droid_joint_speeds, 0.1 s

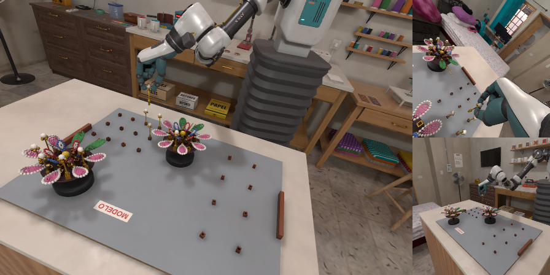R joints 18 34 97 -6 -104 71, 436 -527 190, 3 -6 -100, 17 -98 7, 3, tips 15 34 125, 16 61 126, 6 44 71, -10 41 63, -21 40 57. Torso joints 459. Base. Camera 1015 -361 475, -80 5 -60, -7 98 16

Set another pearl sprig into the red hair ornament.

[0.35, -0.44, -0.08, -0.51, -0.17, -0.21, 0.99, 0.000, 0.000, 0.000, 0.000, 0.000, 0.000, 0.000, 0.000, 0.000, 0.000, 0.000, 0.000, 0.000, 0.000, 0.000, 0.000, 0.000, 0.000, 0.00]
